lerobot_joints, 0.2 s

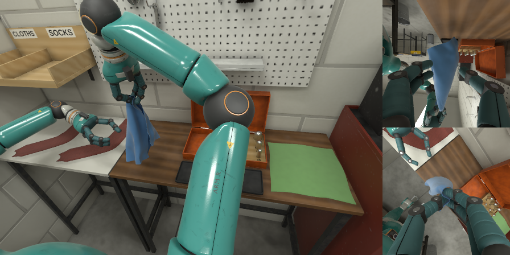R joints 152 47 -64 79 -76 107 -69, 507 -9 330, 32 12 -94, 74 -65 17, 0, tips 0 -5 146, 12 3 147, -12 4 147. L joints 101 78 -61 82 -20 74 10, 551 146 145, -16 -92 -35, 99 -17 0, 50, tips 0 34 146, 12 -33 147, -12 -33 147. Torso joints 318. Base. Camera 45 -280 596, 78 18 -61, 17 -98 -7
{"right_j1.pos": 152.3, "right_j2.pos": 46.6, "right_j3.pos": -63.7, "right_j4.pos": 79.3, "right_j5.pos": -76.4, "right_j6.pos": 107.0, "right_j7.pos": -68.5, "right_grip.pos": 0, "right_thumb_x.pos": 0.0, "right_thumb_y.pos": -5.1, "right_thumb_z.pos": 146.4, "right_index_x.pos": 11.5, "right_index_y.pos": 2.9, "right_index_z.pos": 147.2, "right_middle_x.pos": -11.5, "right_middle_y.pos": 4.4, "right_middle_z.pos": 147.0, "left_j1.pos": 101.0, "left_j2.pos": 77.8, "left_j3.pos": -60.9, "left_j4.pos": 82.1, "left_j5.pos": -20.4, "left_j6.pos": 73.9, "left_j7.pos": 10.1, "left_grip.pos": 40, "left_thumb_x.pos": 0.0, "left_thumb_y.pos": 34.1, "left_thumb_z.pos": 145.6, "left_index_x.pos": 11.5, "left_index_y.pos": -33.0, "left_index_z.pos": 146.7, "left_middle_x.pos": -11.5, "left_middle_y.pos": -33.0, "left_middle_z.pos": 146.8, "t1.pos": 318.2, "forward.pos": 0.0, "left.pos": 0.0, "turn_left.pos": 0.0}

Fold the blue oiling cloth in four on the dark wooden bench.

{"right_j1.pos": 152.3, "right_j2.pos": 46.6, "right_j3.pos": -63.7, "right_j4.pos": 79.3, "right_j5.pos": -76.4, "right_j6.pos": 107.0, "right_j7.pos": -68.5, "right_grip.pos": 0, "right_thumb_x.pos": 0.0, "right_thumb_y.pos": 16.6, "right_thumb_z.pos": 134.4, "right_index_x.pos": 11.5, "right_index_y.pos": -13.3, "right_index_z.pos": 138.5, "right_middle_x.pos": -11.5, "right_middle_y.pos": -11.6, "right_middle_z.pos": 139.2, "left_j1.pos": 101.0, "left_j2.pos": 77.8, "left_j3.pos": -60.9, "left_j4.pos": 82.1, "left_j5.pos": -20.4, "left_j6.pos": 73.9, "left_j7.pos": 10.1, "left_grip.pos": 40, "left_thumb_x.pos": 0.0, "left_thumb_y.pos": 33.9, "left_thumb_z.pos": 145.6, "left_index_x.pos": 11.5, "left_index_y.pos": -32.9, "left_index_z.pos": 147.0, "left_middle_x.pos": -11.5, "left_middle_y.pos": -33.0, "left_middle_z.pos": 147.0, "t1.pos": 318.2, "forward.pos": 0.1, "left.pos": 0.0, "turn_left.pos": 0.0}
